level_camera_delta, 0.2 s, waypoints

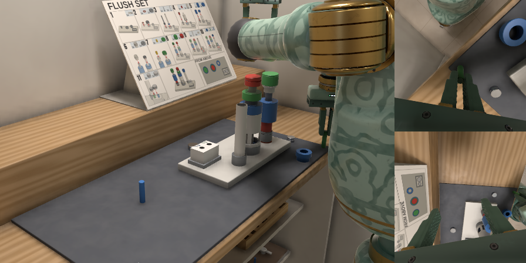R 183 184 1250, 0 100 0, 93 -1 -36, 68. L 352 424 1055, 0 100 0, -100 0 9, 10. Base. Camera 483, 0 38 93, 100 -1 0

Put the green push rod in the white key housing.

R500500500 L496488496500499500490 B500500500
